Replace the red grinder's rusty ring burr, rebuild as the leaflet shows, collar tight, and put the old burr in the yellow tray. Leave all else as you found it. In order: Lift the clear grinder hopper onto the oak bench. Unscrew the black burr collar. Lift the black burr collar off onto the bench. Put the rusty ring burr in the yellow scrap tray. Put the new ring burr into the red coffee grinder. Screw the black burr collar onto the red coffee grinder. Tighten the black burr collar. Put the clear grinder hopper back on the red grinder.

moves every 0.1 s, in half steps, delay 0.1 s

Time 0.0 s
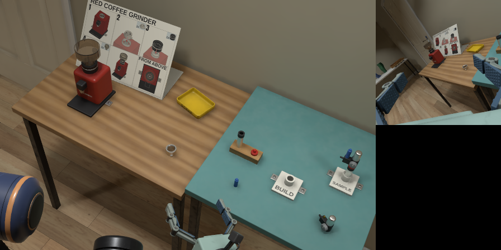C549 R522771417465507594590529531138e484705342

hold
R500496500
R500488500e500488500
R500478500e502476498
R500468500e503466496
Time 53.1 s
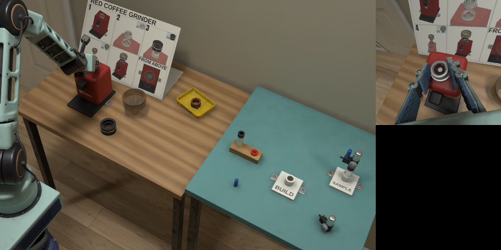C549 R424801582500567574600500500038e401680488

R500506498
hold
hold
R500506498498500500516
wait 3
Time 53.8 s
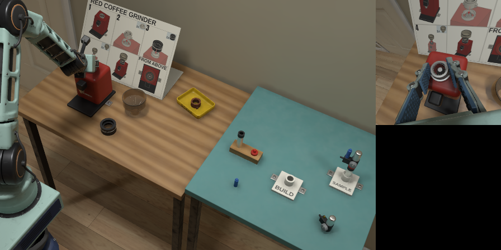C549 R424801582500567574600500500038e401680488

hold
hold
hold
hold
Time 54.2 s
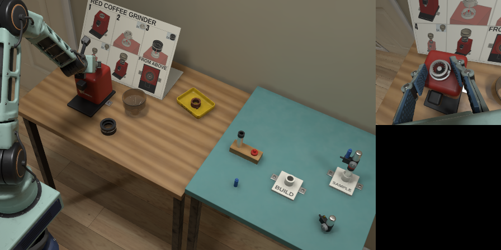C549 R424802582500567574600500500054e401681489

hold
hold
R500482500500500500526e509486485
R503462496498502500500e512472470
R515448472490512500500
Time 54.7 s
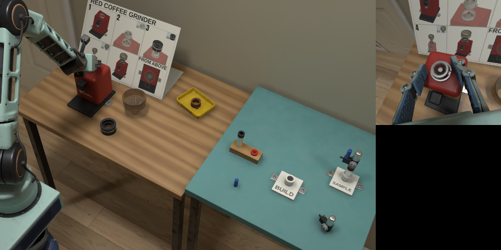C549 R424799582501568574600500500061e402679487

R527448446480520498500
R538472428472526499500
R544504419467530502500
R541528424465528503500
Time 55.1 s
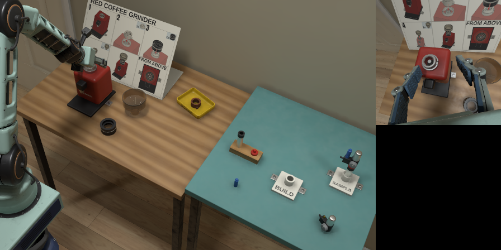C549 R430791570512578561599498484080e404669475

R536536427462524507500e578502484
R533546431459514511500e588518496
R534560429455506514500
R530576437454496516500
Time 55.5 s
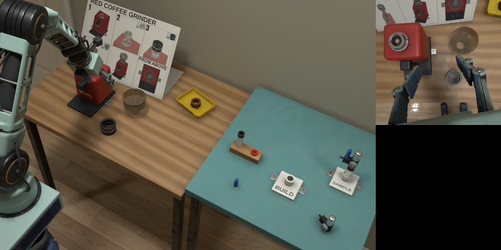C549 R439799554515593534595496470080e419669470

R523588443458488516500
R518596457465486514500e595580536
R511596472473486511500e587588537
R507576485484490507500e562572528
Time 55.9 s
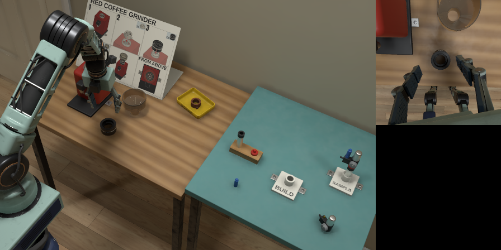C549 R443818543503600506598498479080e440683477

R501550494493496503500e531546518
R500522500e508520510
R500506502500500500500e499506504
R500500500
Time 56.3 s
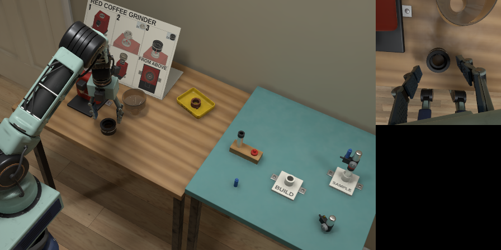C549 R444828542500600500598500482080e448694481

hold
hold
hold
R500520498500500500490
R498540498
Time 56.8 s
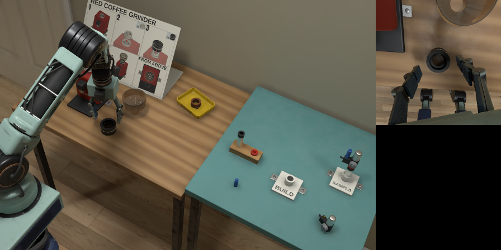C549 R444828541500600500598500483080e448694481

R498552498
R498548500
R500536500
R500524500
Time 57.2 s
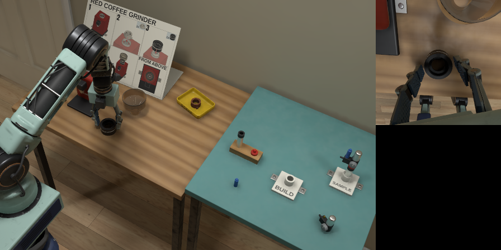C549 R444838541500600500598500483070e449700486

R500510500
hold
hold
R500500500500500500460
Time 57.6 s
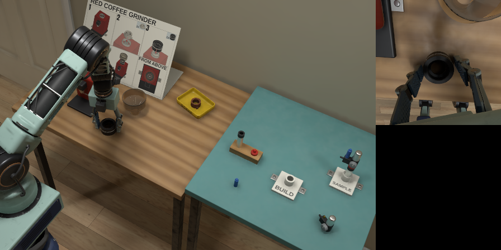C549 R444841541500600500598500483070e449702487

R500500500500500500460
R500500500500500500460
R500500500500500500460
R500500500500500500490
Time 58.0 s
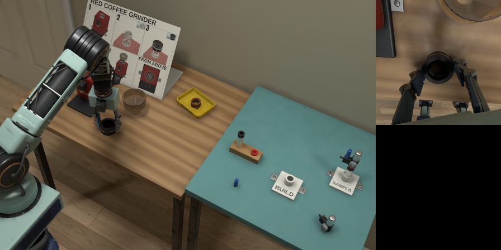C549 R444841541500600500598500483059e449702487

R500500500500500500490
R500500500500500500490
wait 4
R500482500
R500460500
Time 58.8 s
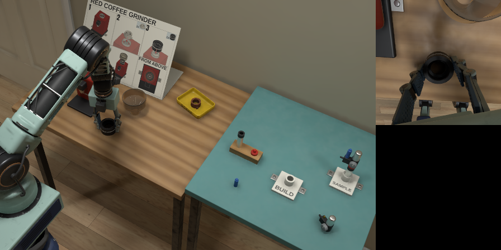C549 R444841541500600500598500483058e449702487

R500432502500498500500
R497410506500496500500
R493400513498494500500
R490400520498492502500e496464467
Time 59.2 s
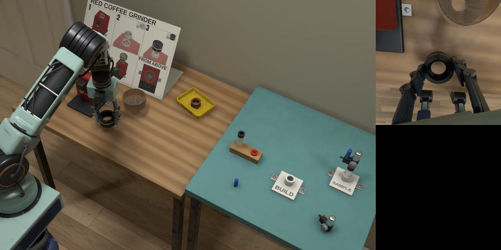C549 R443827542501600501599500484058e448693481

R485402534500492502500e503476474
R484410542500492502500
R477416555500490500500
R472426562498490500500
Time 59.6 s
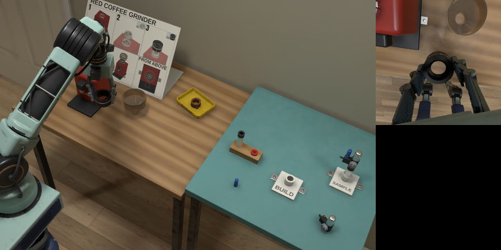C549 R441805548500600501600500490058e447686475

R465436575498490500500
R462452580500490500500
R461468588502490500500
R458484592502492500500
